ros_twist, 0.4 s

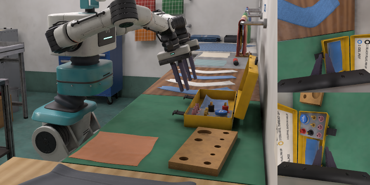R 486 -21 916, 30 8 -95, -95 0 -30, 13. L 486 196 916, 30 -7 -95, 96 0 30, 13. Base. Camera 740 -1544 1265, -28 93 -23, 96 28 -1

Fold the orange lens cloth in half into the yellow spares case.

right_twist: {linear: {x: -0.043, y: -0.022, z: 0.021}, angular: {x: -0.01, y: 0.19, z: 0.00}}
right_gripper: {position: 0.013}
left_twist: {linear: {x: -0.045, y: -0.023, z: 0.024}, angular: {x: -0.01, y: 0.18, z: 0.00}}
left_gripper: {position: 0.013}
cmd_vel: {linear: {x: 0.000, y: 0.000}, angular: {z: 0.000}}
